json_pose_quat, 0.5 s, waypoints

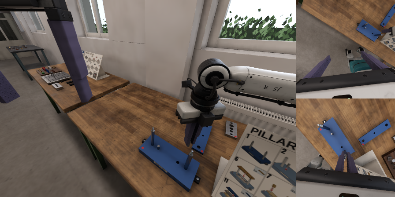R 405 -162 178, 0 -1 -100, 14 -99 1, 11. L 328 178 429, 0 0 -100, 0 -100 0, 128. Base. Camera 159 -1 528, 84 -2 -55, -2 -100 0
{"right": {"position": [0.405, -0.162, 0.178], "rotation": [0.003, 0.998, 0.069, 0.000], "gripper": 0.011}, "left": {"position": [0.328, 0.178, 0.429], "rotation": [0.000, -1.000, 0.000, 0.000], "gripper": 0.128}, "base": [0.000, 0.000, 0.000]}

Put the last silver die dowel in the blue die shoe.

{"right": {"position": [0.397, -0.138, 0.097], "rotation": [0.002, 0.997, 0.079, 0.000], "gripper": 0.000}}
